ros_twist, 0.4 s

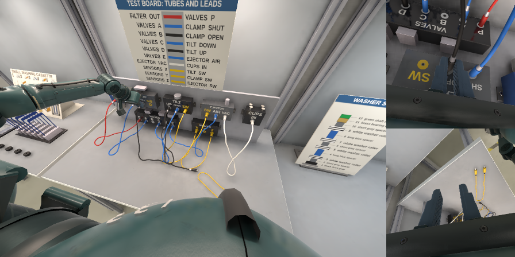R 260 -437 281, 19 34 -92, -88 47 -1, 28. L 584 441 198, 57 0 -82, 0 100 -1, 11. Base. Head 15 45. Camera 107 21 591, 68 18 -71, 26 -97 0

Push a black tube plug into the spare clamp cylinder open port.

right_twist: {linear: {x: 0.000, y: 0.000, z: 0.000}, angular: {x: 0.00, y: 0.00, z: 0.00}}
right_gripper: {position: 0.028}
left_twist: {linear: {x: 0.038, y: -0.005, z: 0.006}, angular: {x: 0.01, y: -0.05, z: 0.00}}
left_gripper: {position: 0.000}
cmd_vel: {linear: {x: -0.001, y: 0.000}, angular: {z: 0.002}}
head: {pan: 0.00, tilt: 0.00}
